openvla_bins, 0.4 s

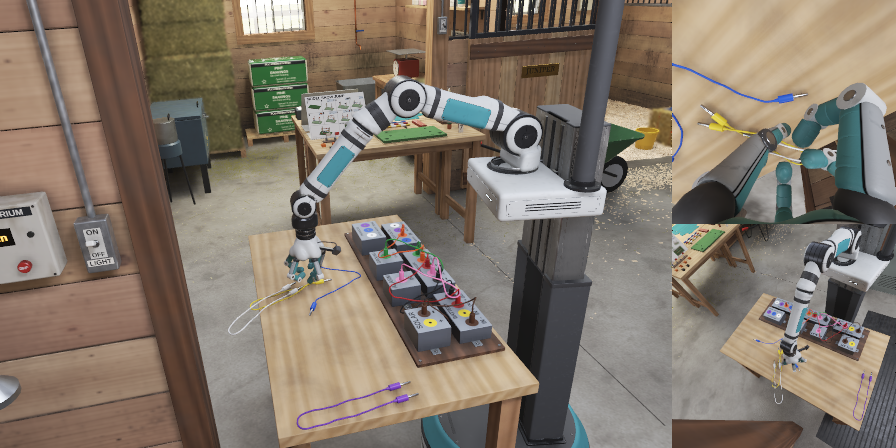R -81 170 1541, 5 91 42, -98 13 -16, 20, tips 0 1 146, 25 -8 108, 16 21 110, -15 21 110, -25 -8 109. Base. Camera 891, -5 -91 -42

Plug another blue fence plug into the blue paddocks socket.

129 127 131 150 85 140 32 128 128 128 128 128 128 128 128 128 128 128 128 128 128 128 128 128 128
